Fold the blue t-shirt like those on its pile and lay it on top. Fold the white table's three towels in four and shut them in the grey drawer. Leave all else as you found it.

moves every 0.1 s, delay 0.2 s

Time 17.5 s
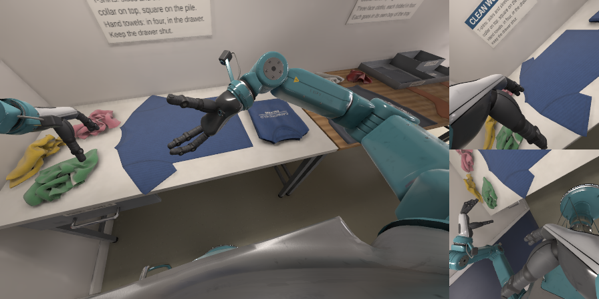C550 R475545307419468451475594479096t515488623i521606624m504606625e588557317 L404576321501600500526499403096t515512623i521394624m504394625e380567244 E485552

R502480579440529510500e503511494
R510494584442528510500
R518508583442527511500
R525523579443527511500
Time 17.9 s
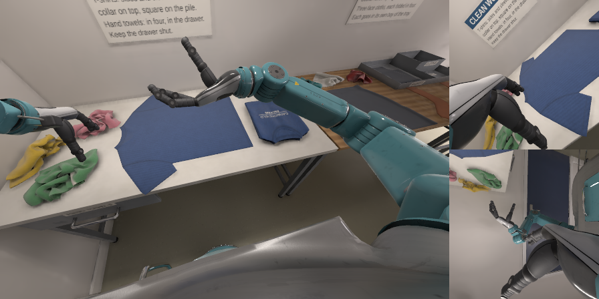C550 R474531337421446529445540427096t515488623i521606624m504606625e590562314 L404576321501600500526499403096t515512623i521394624m504394625e380567244 E485552

R531535573444527512500
R535546564445527512500
R538555552447526513500
R540560540449526513500
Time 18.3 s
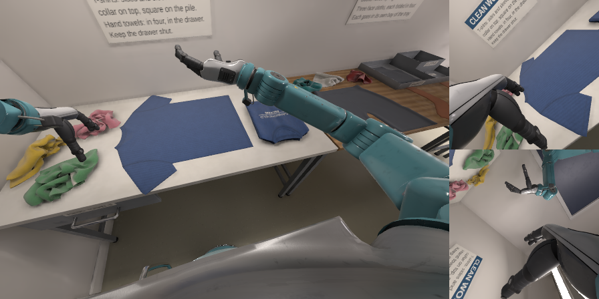C550 R484541373451488586418472449096t515488623i521606624m504606625e590566312 L404576321501600500526499403096t515512623i521394624m504394625e380567243 E485552

R540563528452526512500e502506496
R538563516456525510500e502504497
R536561506459525509500e501505497
R534556497462524508500e501505496
